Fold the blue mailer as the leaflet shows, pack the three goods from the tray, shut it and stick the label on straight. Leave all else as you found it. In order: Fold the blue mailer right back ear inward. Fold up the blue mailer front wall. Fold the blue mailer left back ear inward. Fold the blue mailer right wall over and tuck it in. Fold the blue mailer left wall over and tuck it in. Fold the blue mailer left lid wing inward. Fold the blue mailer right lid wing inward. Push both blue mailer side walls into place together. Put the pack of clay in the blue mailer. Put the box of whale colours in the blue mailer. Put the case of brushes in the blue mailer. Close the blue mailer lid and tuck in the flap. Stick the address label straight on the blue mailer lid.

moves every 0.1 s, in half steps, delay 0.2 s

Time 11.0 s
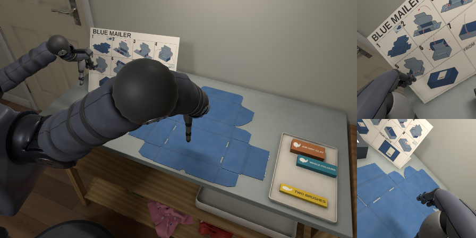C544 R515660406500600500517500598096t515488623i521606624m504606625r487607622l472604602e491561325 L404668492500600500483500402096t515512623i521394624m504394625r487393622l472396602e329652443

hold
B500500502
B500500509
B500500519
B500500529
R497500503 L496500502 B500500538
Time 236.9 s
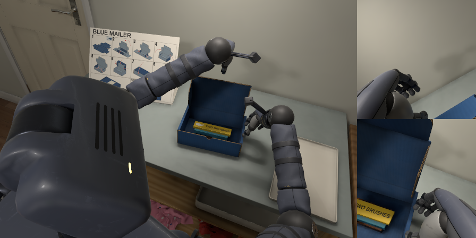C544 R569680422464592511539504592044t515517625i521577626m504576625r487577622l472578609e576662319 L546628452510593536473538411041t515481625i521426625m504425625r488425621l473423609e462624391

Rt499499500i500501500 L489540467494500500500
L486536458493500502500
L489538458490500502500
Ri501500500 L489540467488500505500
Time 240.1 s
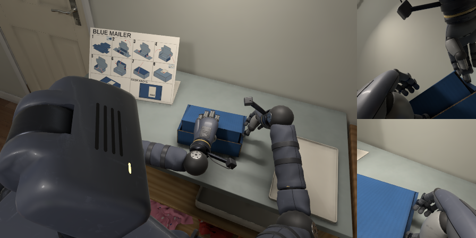C544 R569680422464592512539503592045t515516624i521576625m504576625r487577622l472578609e576663319 L536674415521572566480570431062t517492625i521416625m504415625r487415621l473413609e442662386

Rt501502501 L498508490464500511500t498497500
L498512490467500511500
Ri500499500 L498518490468500509500
L498520493474500509500i500502500m500503500
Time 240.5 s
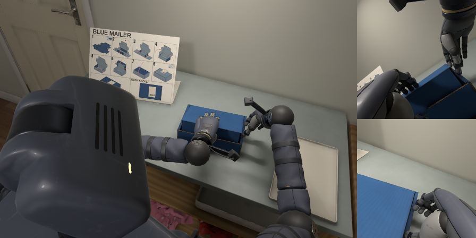C544 R569680422464592511539504592043t515517625i521575626m504576625r487577622l472578609e576662319 L535676412514589544475546415065t515492625i521413625m504412626r487414621l473412609e444660386

Rt500501500i500500499 L497522497479500506500
L498520499485500505500i500501500
Ri500501500 L499516502489500504500m500504499
L500514503
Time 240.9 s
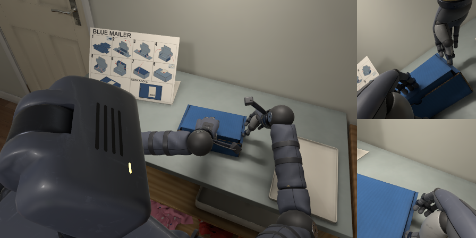C544 R569680422463592511539504592043t515518625i521574625m504576625r487577622l472578609e576662319 L534680410510595530473531409063t515492625i521415625m504413626r487414621l473412609e445661385

Rt500500499 L500516503
Ri500501500 L502514501m499502500
L502510501
Rt500501500
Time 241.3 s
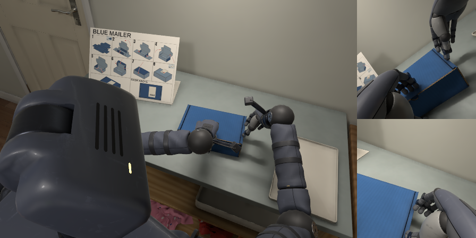C544 R569680422464592511539504592043t515517624i521575625m504576625r487577622l472578609e576662319 L534683410508596527473528408062t515492625i521415625m504415625r487414621l473412609e445662384

L499508502
hold
Ri500502501 Lm501502501
R496510502t500502501i500499501m500498500r500498499l500498500 L499504504t500498500i500504500m501505501r500504500l500504500
R496486502t500511499i500495500m500497499 L497478503t500490500i500511500m501512501r500511500l500511500
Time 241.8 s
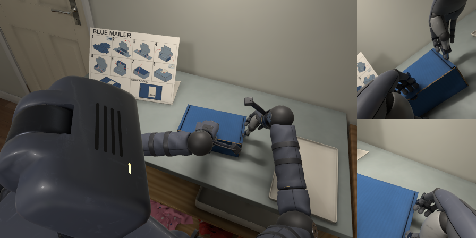C544 R569680422464592511539504592043t515518624i521576625m504576625r487577622l472578609e576662319 L534683409509596527473529408063t515492625i521415625m503414625r487414621l473412609e444662384

R496462502498498499500t502523495i500489498m500493498 L490450505e500476516
R499448502501486493500t500499500i500499500m500499500r500499500 L460444510507502498500t500491500i500505500m500505500r500505500l500504500e468480525
R500452497503472487500 L422460514515502495500t500497500i500502500m500502500r500503500l500502500e425494525
R500470500505472485500i500506501 L420482513515502495500i500502500m500501500r500501500
